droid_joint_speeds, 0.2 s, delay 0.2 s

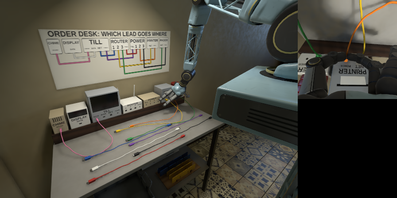R joints 28 61 -4 106 -46 -19 -63, 708 -334 894, 48 -6 -88, 15 99 1, 0, tips 0 -15 157, 30 123 159, 0 9 157, -30 122 159. Torso joints 734. Base. Camera 67 530 1366, 68 -62 -40, -68 -73 -2

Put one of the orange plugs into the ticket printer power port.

[0.05, 0.00, 0.07, -0.05, -0.08, 0.11, 0.05, 0.97, 0.000, 0.000, 0.000, 0.000, 0.000, 0.000, 0.000, 0.000, 0.000, 0.000, 0.000, 0.000, 0.000, 0.000, 0.000, 0.00]
